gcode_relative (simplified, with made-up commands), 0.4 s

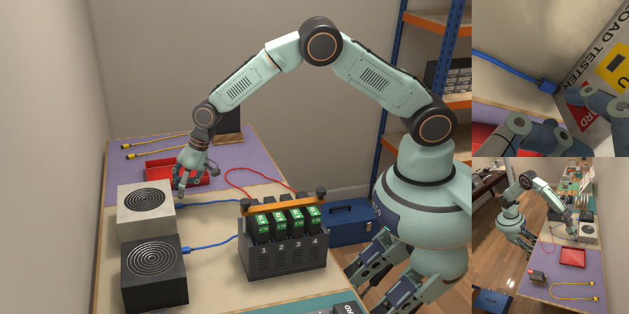R 628 -140 62, 34 3 -94, 94 9 34, 36, tips 0 28 102, 22 12 147, -22 13 147. Base. Camera 688 898 757, -18 -85 -49, -98 22 -2

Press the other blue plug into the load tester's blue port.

G91 G1 X1.5 Y-3.8 Z-32.1 A0.0 B0.3 C-3.2 S35.9
